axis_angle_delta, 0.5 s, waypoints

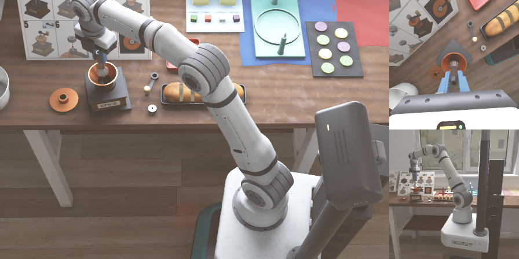R 590 -284 216, 0 0 -100, -93 37 0, 18. Base. Camera 185 652 1533, 6 -49 -87, -99 -16 2

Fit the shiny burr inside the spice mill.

position: 0.0 0.0 -6.4; rotation: 0.71 0.71 -0.02 0.5; gripper: 0.0
base: -0.1 0.0 0.1
